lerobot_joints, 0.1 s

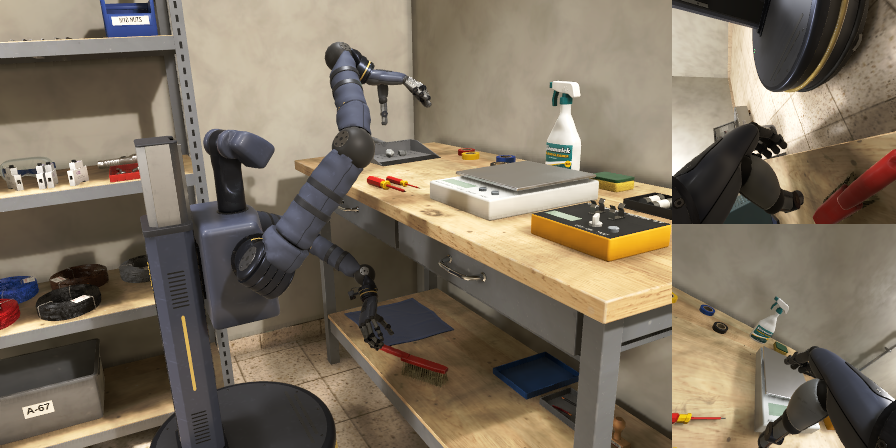R joints 138 8 -73 62 -115 113 -120, 520 -65 1124, 32 -11 -94, 88 -32 34, 96, tips 15 -12 123, 21 106 124, 4 106 125, -13 107 122, -28 104 102. L joints 64 38 -98 84 -58 45 32, 494 71 395, 45 -50 -74, 85 49 18, 64, tips 15 -7 124, 21 -87 125, 4 -86 125, -13 -87 121, -27 -86 110. Torso joints 326. Camera -169 -1309 1254, 34 89 -29, 93 -37 -6
{"right_j1.pos": 138.1, "right_j2.pos": 8.1, "right_j3.pos": -73.4, "right_j4.pos": 62.4, "right_j5.pos": -114.8, "right_j6.pos": 113.2, "right_j7.pos": -119.7, "right_grip.pos": 100, "right_thumb_x.pos": 14.9, "right_thumb_y.pos": -12.0, "right_thumb_z.pos": 123.1, "right_index_x.pos": 21.1, "right_index_y.pos": 105.7, "right_index_z.pos": 124.2, "right_middle_x.pos": 4.0, "right_middle_y.pos": 106.3, "right_middle_z.pos": 125.3, "right_ring_x.pos": -12.5, "right_ring_y.pos": 106.7, "right_ring_z.pos": 121.6, "right_little_x.pos": -28.2, "right_little_y.pos": 104.4, "right_little_z.pos": 102.2, "left_j1.pos": 64.1, "left_j2.pos": 38.4, "left_j3.pos": -97.9, "left_j4.pos": 84.1, "left_j5.pos": -58.0, "left_j6.pos": 45.4, "left_j7.pos": 32.2, "left_grip.pos": 67, "left_thumb_x.pos": 15.0, "left_thumb_y.pos": -7.1, "left_thumb_z.pos": 124.5, "left_index_x.pos": 21.3, "left_index_y.pos": -86.6, "left_index_z.pos": 125.1, "left_middle_x.pos": 4.0, "left_middle_y.pos": -86.5, "left_middle_z.pos": 125.3, "left_ring_x.pos": -12.6, "left_ring_y.pos": -86.7, "left_ring_z.pos": 121.5, "left_little_x.pos": -26.8, "left_little_y.pos": -86.0, "left_little_z.pos": 110.1, "t1.pos": 326.4}

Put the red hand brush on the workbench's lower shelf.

{"right_j1.pos": 138.1, "right_j2.pos": 8.1, "right_j3.pos": -73.4, "right_j4.pos": 62.4, "right_j5.pos": -114.8, "right_j6.pos": 113.2, "right_j7.pos": -119.7, "right_grip.pos": 100, "right_thumb_x.pos": 14.9, "right_thumb_y.pos": -12.0, "right_thumb_z.pos": 123.1, "right_index_x.pos": 21.1, "right_index_y.pos": 105.6, "right_index_z.pos": 124.3, "right_middle_x.pos": 3.9, "right_middle_y.pos": 106.3, "right_middle_z.pos": 125.3, "right_ring_x.pos": -12.6, "right_ring_y.pos": 106.7, "right_ring_z.pos": 121.6, "right_little_x.pos": -28.2, "right_little_y.pos": 104.3, "right_little_z.pos": 102.2, "left_j1.pos": 64.2, "left_j2.pos": 40.6, "left_j3.pos": -99.0, "left_j4.pos": 88.9, "left_j5.pos": -59.6, "left_j6.pos": 43.4, "left_j7.pos": 34.4, "left_grip.pos": 67, "left_thumb_x.pos": 15.3, "left_thumb_y.pos": -7.4, "left_thumb_z.pos": 124.5, "left_index_x.pos": 21.3, "left_index_y.pos": -86.3, "left_index_z.pos": 125.1, "left_middle_x.pos": 4.0, "left_middle_y.pos": -86.7, "left_middle_z.pos": 125.3, "left_ring_x.pos": -12.5, "left_ring_y.pos": -86.4, "left_ring_z.pos": 121.5, "left_little_x.pos": -27.6, "left_little_y.pos": -89.2, "left_little_z.pos": 108.9, "t1.pos": 326.4}
